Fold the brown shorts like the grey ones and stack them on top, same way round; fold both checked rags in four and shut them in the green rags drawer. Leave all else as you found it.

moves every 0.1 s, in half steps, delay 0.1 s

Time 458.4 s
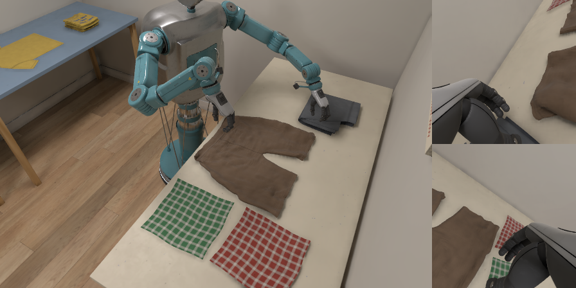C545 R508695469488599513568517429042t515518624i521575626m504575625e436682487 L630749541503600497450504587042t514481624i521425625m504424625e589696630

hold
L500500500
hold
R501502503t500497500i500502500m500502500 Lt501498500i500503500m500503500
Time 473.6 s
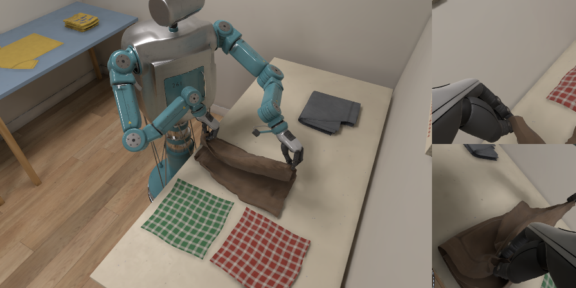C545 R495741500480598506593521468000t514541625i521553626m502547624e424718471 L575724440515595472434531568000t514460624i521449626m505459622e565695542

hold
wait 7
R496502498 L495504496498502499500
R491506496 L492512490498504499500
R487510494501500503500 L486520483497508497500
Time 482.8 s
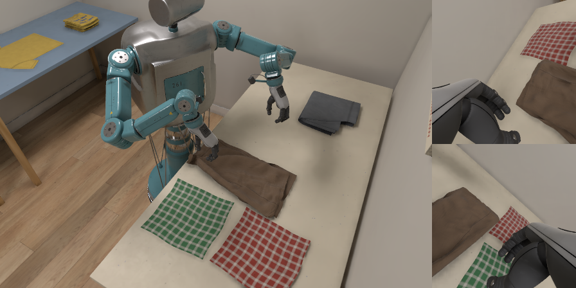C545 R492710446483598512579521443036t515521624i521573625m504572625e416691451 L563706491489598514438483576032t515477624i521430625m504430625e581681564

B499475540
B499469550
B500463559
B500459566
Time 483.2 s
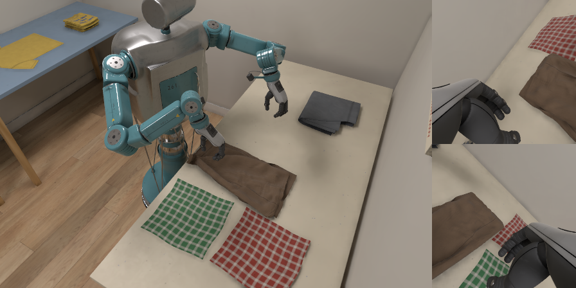C545 R499710446481598509587521456036t515521624i521573625m504572625e424691438 L562706501487598511426483566032t515477624i521430625m504430625e568681577

B500457570
B500455573
B500454575
B500455574
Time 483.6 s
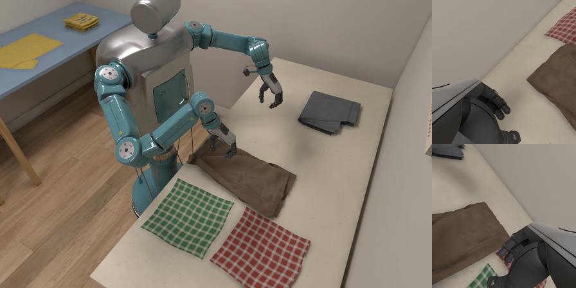C545 R509710448479598505595521477036t515521624i521573625m504572625e437691424 L557706516485599508414483547032t515477624i521430625m504430625e547681592

B500457571
L502500501 B500459567
B499463560
B499468552
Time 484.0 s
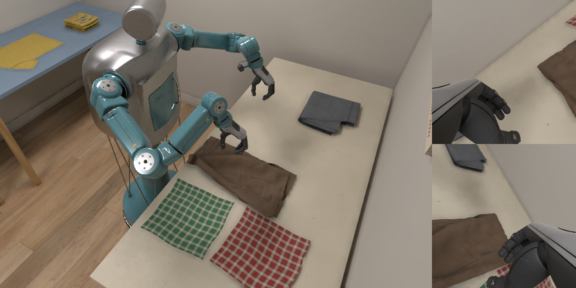C545 R518710452479598500598521497036t515521624i521573625m504572625e453691413 L551706528483599505406483528032t515477624i521430625m504430625e525681600

B499474542
B500481532
B500488520
B500495508
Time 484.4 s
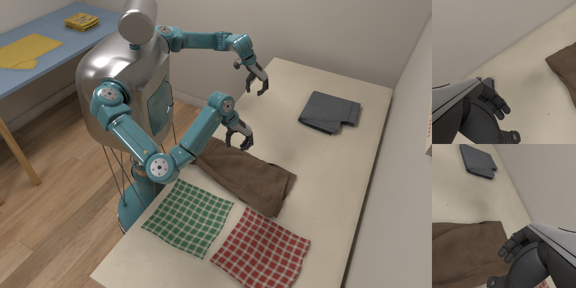C545 R522710454479598498597521507036t515521624i521573625m504572625e461691409 L547705534483598503403483518032t515477624i521430625m504430625e513681603

hold
hold
L500500500
hold
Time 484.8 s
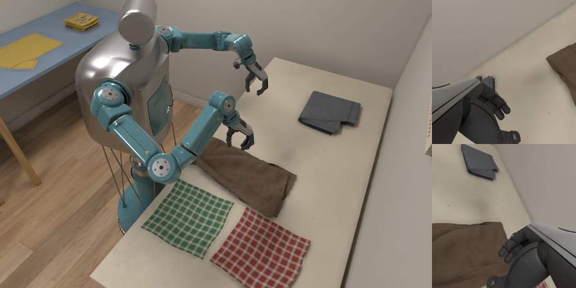C545 R522710454479598498597521508036t515521624i521573625m504572625e461691409 L547706534483598503403483518032t515477624i521430625m504430625e513681603

hold
hold
R503504493499504497500t500499500m500501500 L491508491500506500500t500502500i500498500m500497500
R507510485500508496500 L481516480500514500500t500503500i500497500
R512518479499514493500 L469524468500522500500m500497500
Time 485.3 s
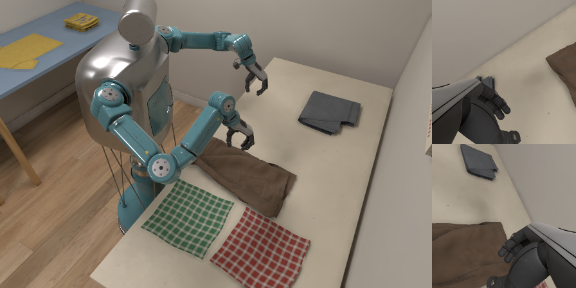C545 R523711453480598498598520506037t515521624i521573625m504573625e460692409 L545707533483598504404483521034t515477624i521429625m504429625e513682602

R515522472499518493500 L460532457500528500500
R517524468500520491500 L457536456500532500500
R517522468498520490500 L457534456500532500500
R517522468498520490500 L455534455499530502500
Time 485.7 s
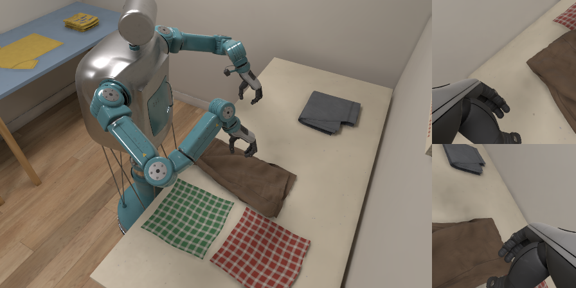C545 R526716448486599500599514493038t515520624i521573625m504573625e457695407 L537713524485599508410483541038t515479624i521427625m504427625e513687599

R517522468498520490500 L455534455499530502500
R516524470498520490500 L456536453500532500500
R518524471498520490500 L457534454498532499500
R518526471498518490500 L455536455500530500500
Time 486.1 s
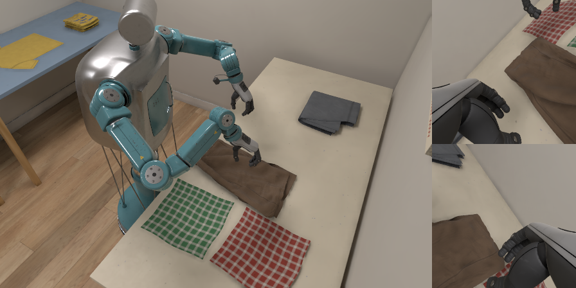C545 R530720442492600500598508480038t515520624i521573625m504573625e454697406 L529720516486598511420482558038t515479624i521427625m504427625e513690595

R519528473498518490500 L454536457500530500500
R522532477499518493500 L454536457498526499500
R526534481499514493500 L452536456496520498500
R529536485500510496500 L452536456495510497500e494524471
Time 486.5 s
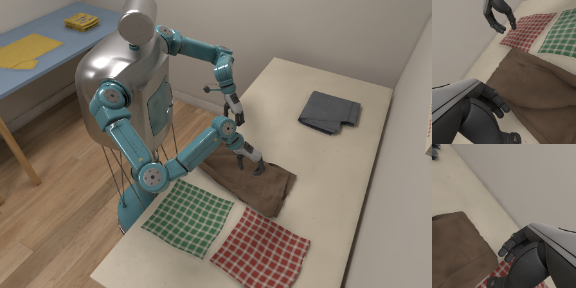C545 R534726436498600500594502467038t515520624i521573625m504573625e453699407 L519727506489599513434483574038t515479624i521427625m504427625e512695589

R530540487501506498500 L449536457494504495500e492526470
R533544491500504500500 L449536459492500494500
R536548494498504499500 L447538458492500494500
R535548496498506499500 L447538458492500494500
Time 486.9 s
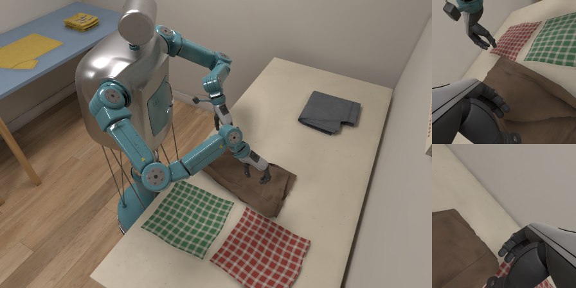C545 R541734433500600500592501461038t515520624i521573625m504573625e454702410 L509735497493599509438488577038t515479624i521427625m504427625e511701582

R535546496500506500500 L447538458492500494500
R536546494501504498500 L447538458492500494500
R536544494501504498500 L449536459492500494500
R528538496498504499500 L458530467494500495500
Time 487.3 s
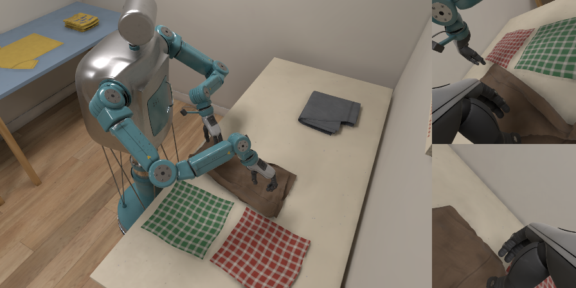C545 R549746432500600500591500458038t515520624i521573625m504573625e459705417 L497744486498600503437497578038t515479624i521427625m504427625e505711572

R521526498 L471522478
R510514498 L485512489498500499500
L494504495
hold
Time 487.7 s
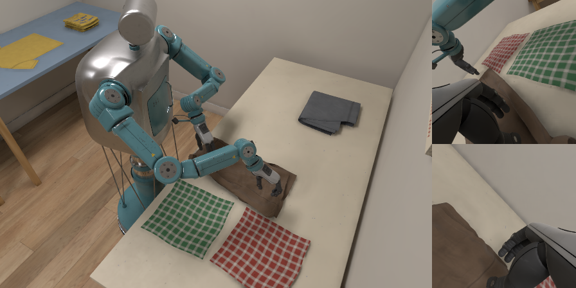C545 R553751432500600499590500457038t515520624i521573625m504573625e461705419 L491748482500600500437500578038t515479624i521427625m504427625e502713569

hold
R500504500500504500500 L502506501
R501510503500508500500 L501512498
R501516503500512500500 L500518496500498500500e498502499
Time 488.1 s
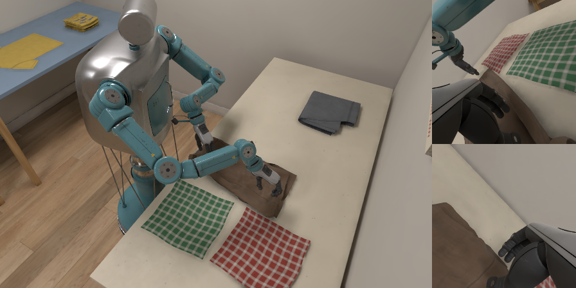C545 R553751432500600500589500455038t515520624i521573625m504573625e461706420 L491749482500600500437500578038t515479624i521427625m504427625e502714569

R502520501500516500500 L498522495
R502522501500516500500 L498524495500498500500
R501522503500516500500 L500524496500498500500
R499522502500516500500 L500524496498498499500
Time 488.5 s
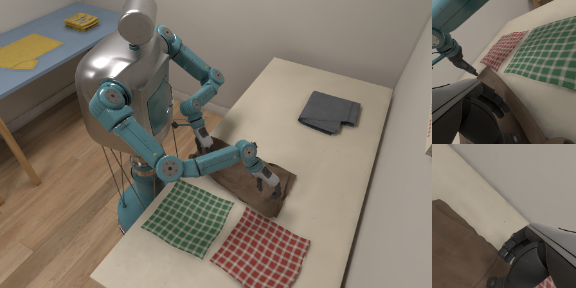C545 R553755432500600500584500445038t515520624i521573625m504573625e462707424 L491754481500600500436500577038t515479624i521427625m504427625e500715568

R499522502500516500500 L498526495500498500500
R500524500500512500500 L499526497500498500500
R502524501500506500500 L499524497
R500524500 L500524500
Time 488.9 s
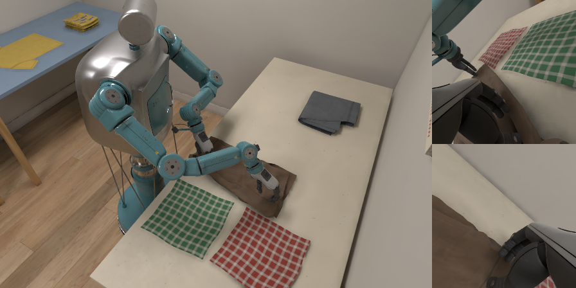C545 R553760432500600500578500438038t515520624i521573625m504573625e463708427 L491758480500600500435500576038t515479624i521427625m504427625e499717568

R500524500e501502503 L500522500
R500520500e502500501 L500518500
R500514500 L500514500
hold
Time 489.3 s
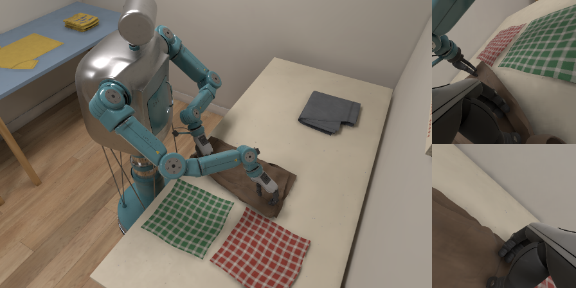C545 R553765432500600500578500437038t515520624i521573625m504573625e463709428 L491763480500600500435500576038t515479624i521427625m504427625e497719569

R499504502
R500502500
Ri500501500
hold
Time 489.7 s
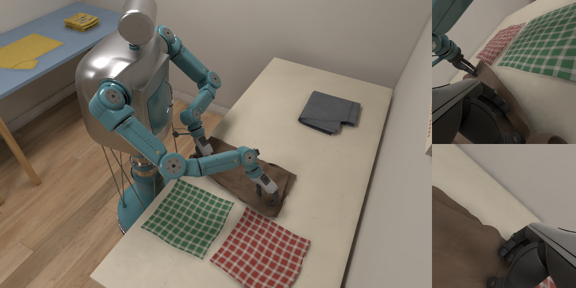C545 R553766432500600500578500437038t515520624i521573625m504573625e463709428 L491764480500600500435500576038t515479624i521427625m504427625e497719569

Ri501501501
Rt500505500i500496500m500495500 Lt500495500i500505500m500505500
hold
Ri500494500m500495500 Lt500495500i500505500m500505500
Rt500504500i500495500m500495500 Lt500496500i500505500m500505500
Rt500504500i500495500m500495500 Lt500496500i500505500m500505500
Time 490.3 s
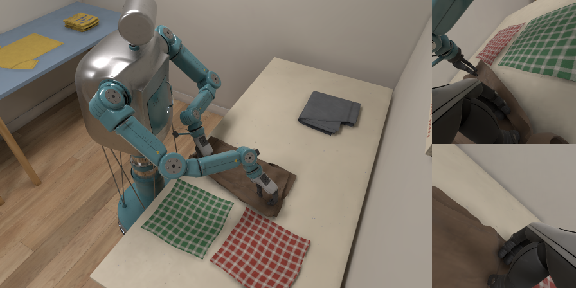C545 R553766432500600500578500437029t515525624i521569625m504568625e463709428 L491764480500600500435500576028t515475624i521432625m504432625e497719569

Ri500495500m500495500 Lt500496500i500505500m500505500
Rt500504500i500495500m500495500 Lt500496500i500505500m500505500
Rt500504500i500495500m500495500 Lt500496500i500505500m500505500
Rt500504500i500494500m500495500 Lt500496500i500506500m500505500
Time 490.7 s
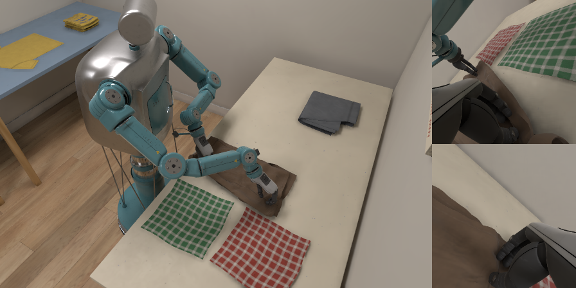C545 R553766432500600500578500437019t515529624i521563626m504562625e463709428 L491764480500600500435500576017t515470624i521438626m504438625e497719569

Rt500504500i500494500m500495500 Lt500496500i500506500m500505500
Rt500505500i500494500m500495500 Lt500496500i500506500m500505500
Rt500505500i500493500m500495500 Lt500496500i500506500m500505500
Rt500505500i500493500m500494500 Lt500496500i500506500m500505500
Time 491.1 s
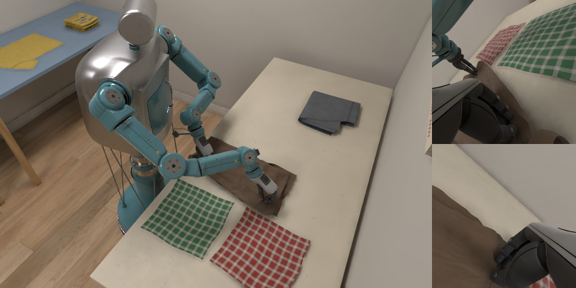C545 R553766432500600500578500437008t515533625i521557626m504556626e463709428 L491764480500600500435500576006t516466624i521445626m504444626e497719569

Rt500505500i500492499m500494500 Lt500495500i500507499m500506500
Rt500505500i500492498m500494500 Lt500495500i500506498m500506500
Rt500506499m500495499 Lt499495500m500505500
Rt500507499 Lt500494500
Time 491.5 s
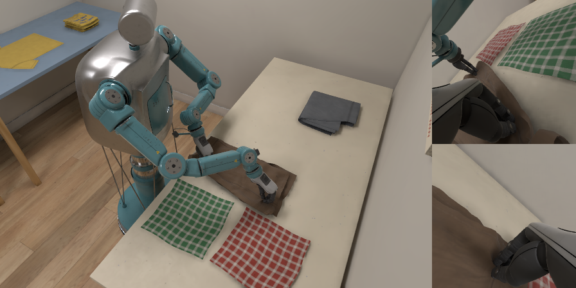C545 R553766432500600500578500437000t515536625i522551626m504549626e463709428 L491764480500600500435500576000t515462625i521452625m504451626e497719569

Rt500510497i499493497m501497498 Lt500492499
Rt502522492i498486494m501494497 Lt501491499
Rt503532485i497478489m501490494 Lt501490497i500504499m500503499
Rt504533484i496476489 Lt503478491i498512495m500507496
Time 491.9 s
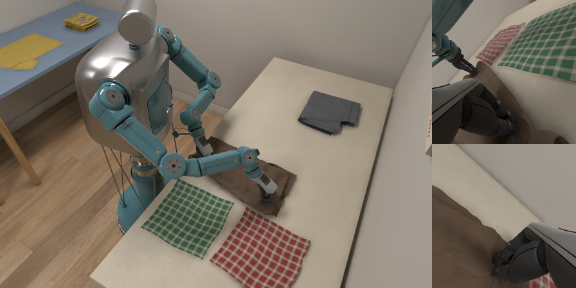C545 R553766432500600500578500437000t515539625i523551626m504546624e463709428 L491764480500600500435500576000t514461626i521452625m504452626e497719569

Rt504532484 Lt504468485i497519491m501511494
Lt505467483i495521489m501511493
Rt504533484 Lt505470484i495518490
Rm499492496 Lt506472485
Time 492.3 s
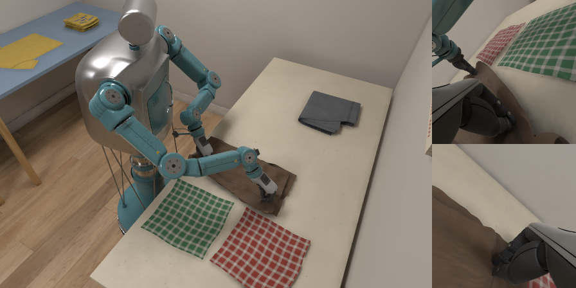C545 R553765432500600500578500437000t515539625i522550626m506545624e463709428 L491764480500600500435500576000t513454624i522455624m503454625e497719569

hold
Li497518490
hold
hold
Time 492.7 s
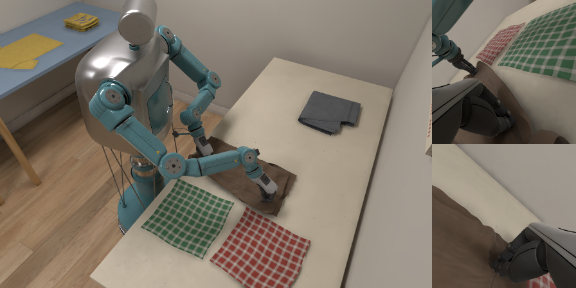C545 R553766432500600500578500437000t513545623i521546624m504545625e463709428 L491764480500600500435500576000t513453623i521455624m505452626e497719569

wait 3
R500488500 L500490500
R500478500 L500480500
R500482500 L500482500
hold
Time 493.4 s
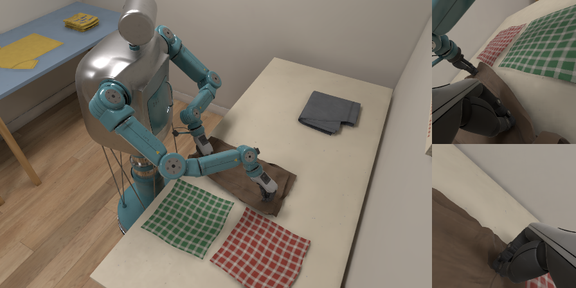C545 R553763432500600500578500437000t513545623i521546624m504545625e463709427 L491761480500600500435500576000t513453623i521455624m505452626e498718569

hold
hold
Rt502496502i500503501m501505501 Lt502504501i500495501m499497499
Ri500504501
Rm500504500 Lt503498500i499500500m500500499
